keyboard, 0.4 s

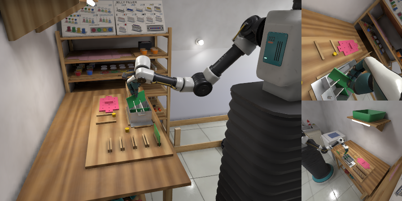R -94 434 1096, 13 99 11, -63 0 78, 0, tips 15 40 124, 23 52 125, 6 52 126, -10 43 56, -22 42 51. Base. Camera 630, -1 39 92, 100 2 0

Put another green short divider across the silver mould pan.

> r1 w49 i3 e16
